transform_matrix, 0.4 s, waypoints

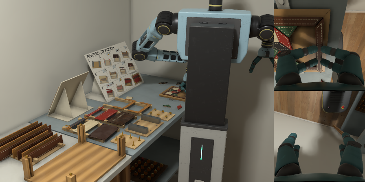R 304 -275 195, 0 0 -100, 0 100 0, 112, tips 19 -66 131, 19 66 131, -19 66 131, -19 -66 131. L 305 119 16, 0 0 -100, -27 -96 0, 5, tips 19 10 109, 19 -11 109, -19 -11 109, -19 10 109. Base. Camera -1571 -73 739, 90 25 -35, 27 -96 0
right matrix: -1.000 0.000 -0.002 0.304 0.000 1.000 0.000 -0.275 0.002 0.000 -1.000 0.195; gripper: 0.112; thumb: 0.019 -0.066 0.131; index: 0.019 0.066 0.131; middle: -0.019 0.066 0.131; ring: -0.019 -0.066 0.131
left matrix: 0.963 -0.270 0.001 0.305 -0.270 -0.963 -0.001 0.119 0.002 0.001 -1.000 0.016; gripper: 0.005; thumb: 0.019 0.010 0.109; index: 0.019 -0.011 0.109; middle: -0.019 -0.011 0.109; ring: -0.019 0.010 0.109
base: 0.000 0.000 0.000

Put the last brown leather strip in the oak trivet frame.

right matrix: -1.000 0.000 -0.001 0.305 0.000 1.000 0.000 -0.275 0.001 0.000 -1.000 0.195
left matrix: 0.962 -0.271 -0.001 0.305 -0.271 -0.962 0.007 0.120 -0.003 -0.007 -1.000 0.012; gripper: 0.000; thumb: 0.019 0.005 0.105; index: 0.019 -0.004 0.104; middle: -0.019 -0.004 0.104; ring: -0.019 0.003 0.104
